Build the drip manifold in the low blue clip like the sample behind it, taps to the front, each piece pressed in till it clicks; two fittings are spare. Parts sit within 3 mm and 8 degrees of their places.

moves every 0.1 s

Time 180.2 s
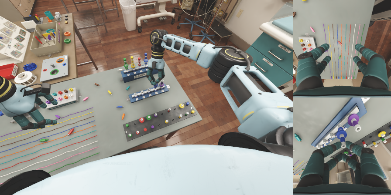C560 R511623347494589456592488464004t518493628i519513632m481504630r481495630e566564315 L414589285500600500535500406061t518538631i519461631m481462631r481538631e373547222 E490560

hold
hold
Rt500512494i500475488m500480488r500520488
R501498499t499500500i500500499m500501500r500501500
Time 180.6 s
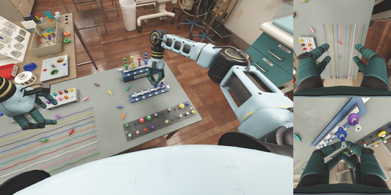C560 R511623346494589455592488464005t518493628i519514632m481505630r481495630e566564314 L414589285500600500535500406061t518538631i519461631m481462631r481538631e373547221 E490560

R501496499t500498500i500502500m500502500r500498500
R502493499t500496500i500503499m500504500r500496500
R503486497500502501500t501489501i500508499m500512500r500487500
R504480493501504501500t500487502i500508499m500512500
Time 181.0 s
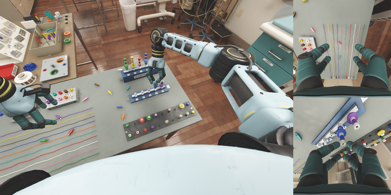C560 R512621346493589456592489463019t519485629i519520631m481513631r481487631e567563314 L414589284500600500535500406061t518538631i519461631m481462631r481538631e373547221 E490560

R511482480501509502500t500492502i500504500m500510501r500490501
R519488466502513503500i500500499r500495500
R527498451502516504500i500498500m500503500r500497500
R531507442502517504500
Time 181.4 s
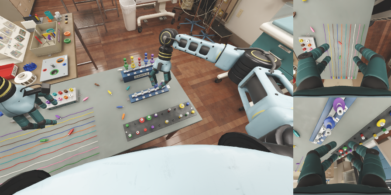C560 R517617336484590460586493450026t518479631i519522631m481520631r481480631e582562310 L414589284501600500535500406061t518538631i519461631m481462631r481538631e373547221 E490560

R532516438501517504500e568502461
R531523439501517504500
R528531444501516504500t500499500
R525537451501515504500
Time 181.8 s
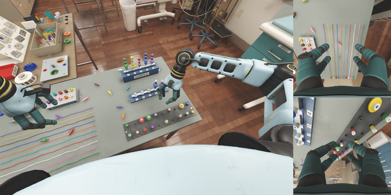C560 R526625318474590466576498435026t518479631i519521631m481521631r481479631e603563298 L414589285500600500535500406061t518538631i519461631m481462631r481538631e373547222 E490560

R519539463501513503500
R513538475500510502500
R507531487500506501500
R503523494
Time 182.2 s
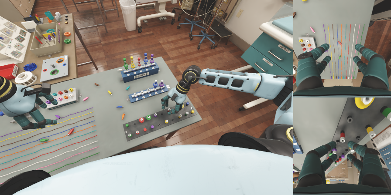C560 R530637310468590470568500427026t518479631i519521631m481521631r481479631e610565289 L414589285500600500535500406061t518538631i519461631m481462631r481538631e372547222 E490560

R501514497
hold
R500502499
hold
hold
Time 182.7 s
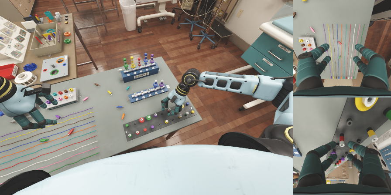C560 R530640310468590470568500427026t518479631i519521631m481521631r481479631e610566289 L414589285500600500535500406061t518538631i519461631m481462631r481538631e373547222 E490560

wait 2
Rt500504500i500495500m500496500r500505500
R500500500
Rt500504500i500494500m500496500r500505500
Rt500504500i500494500m500496500r500505500
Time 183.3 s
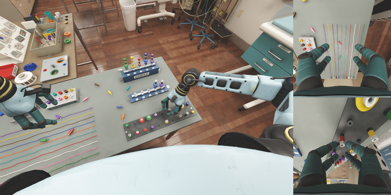C560 R530640310468590470568500427018t518482631i519516631m481517631r481483631e610566289 L414589285500600500535500406061t518538631i519461631m481462631r481538631e373547222 E490560

R500500499t500504500i500495500m500496500r500505500
Rt500504500i500494500m500496500r500505500
Rt500504500i500494500m500496500r500505500
Rt500502500i500499500m500496500r500505500
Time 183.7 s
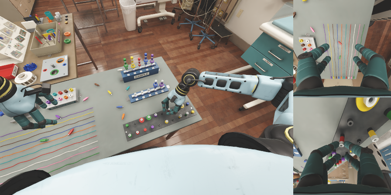C560 R530640310468590470568500427009t518486631i519511632m481513631r481489631e610566289 L414589285500600500535500406061t518538631i519461631m481462631r481538631e373547222 E490560

Rt500499500m500496500r500505500
Rm500496500r500505500
Rm500496500r500504500
Rm500496500
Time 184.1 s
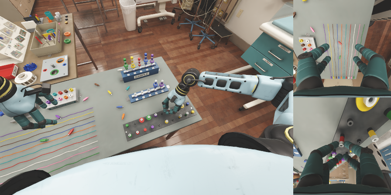C560 R530640310468590470568500427010t518485631i519512632m481509631r481494631e610566289 L414589285500600500535500406061t518538631i519461631m481462631r481538631e373547222 E490560

Rm500495500
R501499499t500511496i500483492m500486493r500515492
R501498499t500521490i500469481m500472481r500530480
R500496499t500527484i500461470m500463469r500538468
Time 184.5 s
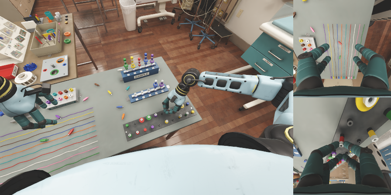C560 R530640310468590470568500427005t518488630i519509631m481506631r481496631e610566289 L414589285500600500535500406061t518538631i519461631m481462631r481538631e373547222 E490560

R500488499m500464470
R499480499i500461470
R496474496r500537469
R490474491500499500500t500524486
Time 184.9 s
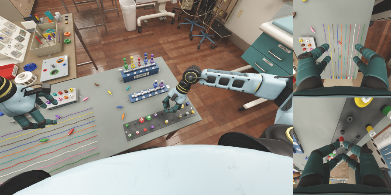C560 R529635310468590470568500427004t518489629i519509631m481505630r481496631e611565288 L414589285500600500535500406061t518538631i519461631m481462631r481538631e373547222 E490560

R476477481500498500500
R462482472500497500500
R451487464500496500500
R445491460500496500500e468512529
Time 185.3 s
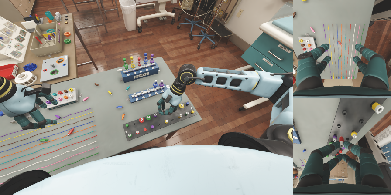C560 R519628303469590470570500429004t518489629i519509631m481505630r481496631e607566293 L414589285500600500535500406061t518538631i519461631m481462631r481538631e372547222 E490560

R443494458500496501500
R442497457500497501500
R445500458500497501500
R448502460500497501500
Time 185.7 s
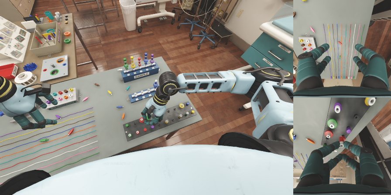C560 R501627289470590468573500432004t518489629i519509631m481505630r481496631e593571302 L414589285500600500535500406061t518538631i519461631m481462631r481538631e373547222 E490560

R455505465500497501500
R463507472500497501500
R475510481
R486511488500498500500
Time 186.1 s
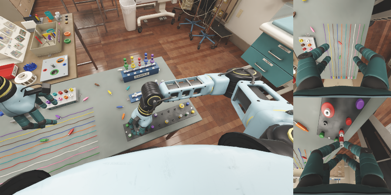C560 R488629280471590467575500434004t518489629i519509631m481505630r481496631e580576307 L414589285500600500535500406061t518538631i519461631m481462631r481538631e373547222 E490560

R494508494
hold
hold
R501501499
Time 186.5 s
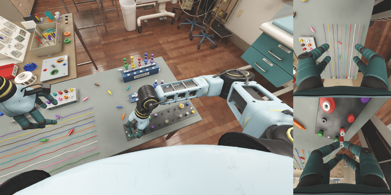C560 R486631278472590467576500435004t518489629i519509631m481505630r481496631e577578307 L414589285500600500535500406061t518538631i519461631m481462631r481538631e373547222 E490560

hold
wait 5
R502499500
hold
hold
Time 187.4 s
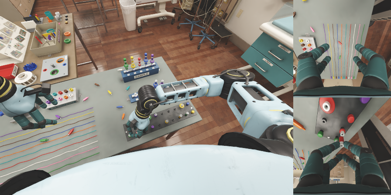C560 R486631279472590467576500435004t518489629i519509631m481505630r481496631e577578307 L414589285500600500535500406061t518538631i519461631m481462631r481538631e373547222 E490560

Rt500524487i500461469
R501500499
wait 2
R501501498499500499500
R501503497498500498500
R501504497498500498500
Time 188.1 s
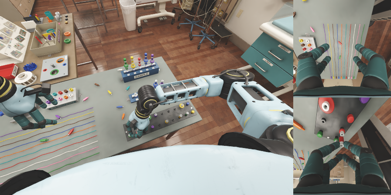C560 R486632278473590466576498435004t518489629i519509631m481505630r481496631e577578307 L414589285500600500535500406061t518538631i519461631m481462631r481538631e373547222 E490560

hold
R501503499
R501503499
R501505499
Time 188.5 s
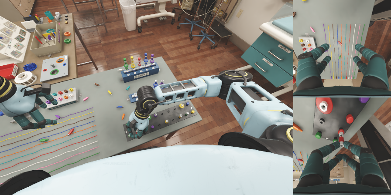C560 R486633278474590465576497435004t518489629i519509631m481505630r481496631e576578307 L414589285500600500535500406061t518538631i519461631m481462631r481538631e373547222 E490560

R501506499
R501508499
R501510499
R501512499
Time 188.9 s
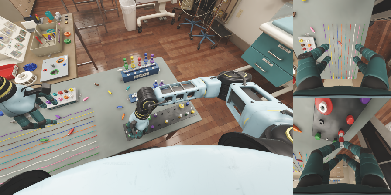C560 R486635278474590465576497435004t518489629i519509631m481505630r481496631e576579307 L414589285500600500535500406061t518538631i519461631m481462631r481538631e373547222 E490560

R501514499
R501513499t501525486i500462471
R501508499
R501504499
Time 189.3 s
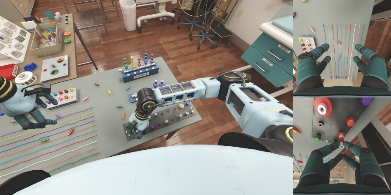C560 R486636278474590466576497435004t518489629i519509630m481505630r481496631e576580307 L414589285500600500535500406061t518538631i519461631m481462631r481538631e372547222 E490560

R501500499
R501499499
hold
hold
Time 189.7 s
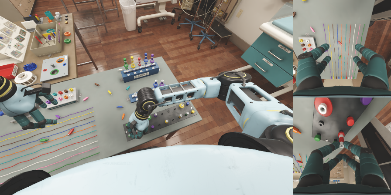C560 R486635278474590465576497435004t519489629i519509631m481505630r481496631e576579307 L414589285500600500535500406061t518538631i519461631m481462631r481538631e373547222 E490560

hold
hold
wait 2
R501498499
R501495499
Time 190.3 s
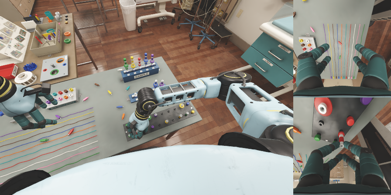C560 R486635278474590465576497435004t519489629i519509631m481505630r481496631e576579307 L414589285500600500535500406061t518538631i519461631m481462631r481538631e373547222 E490560

R501486499
R502477501
R504472507500499500500
R508472516500498500500
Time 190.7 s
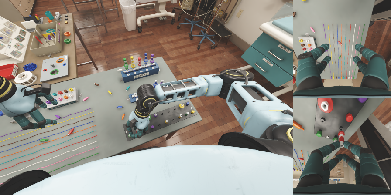C560 R486629278474590465576497435004t519489629i519509631m481505630r481496631e577577308 L414589285500600500535500406061t518538631i519461631m481462631r481538631e373547222 E490560

R513476532500497500500
R519481547500497500500
R522486559500497500500
R524489564500496500500e513482501
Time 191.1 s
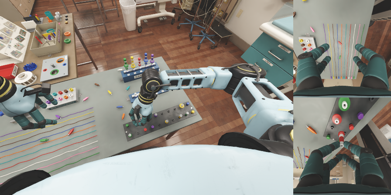C560 R491623291475590464578497437004t519489629i519509631m481505630r481496631e582572308 L414589285500600500535500406061t518538631i519461631m481462631r481538631e373547222 E490560

R523493566
R522495566500496500500
R520498567500497500500i501461470
R518499567500497500500
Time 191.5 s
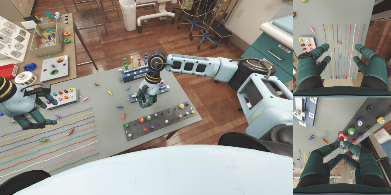C560 R498621313476590463580497441004t519489629i519509631m481505630r481496631e584568309 L414589285500600500535500406061t518538631i519461631m481462631r481538631e373547222 E490560

R515502565501497500500
R512504562501497500500
R506506554
R502508545501498499500
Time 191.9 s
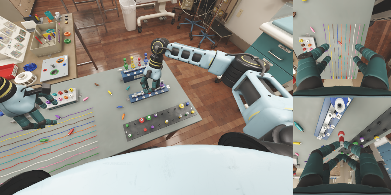C560 R502622334477589461582497443004t519489629i519509631m481505630r481496631e578567311 L414589285500600500535500406061t518538631i519461631m481462631r481538631e373547221 E490560

R499509531
R499509519
hold
hold
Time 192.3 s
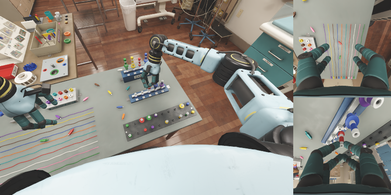C560 R502624342478590461583496444004t519489629i519509631m481505630r481496631e571567312 L414589285500600500535500406061t518538631i519461631m481462631r481538631e373547221 E490560

R500501500i501461470
Ri501461470
Ri501461470
R501500499t499524486i501461470
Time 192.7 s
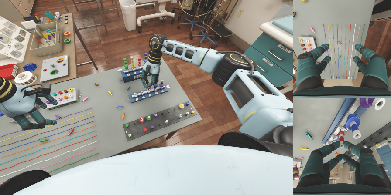C560 R502625342479590462583496444004t519489629i519509631m481505630r481496631e571567313 L414589285500600500535500406061t518538631i519461631m481462631r481538631e373547221 E490560

Ri501461470
Ri502461470
Ri502461470
Ri502461470
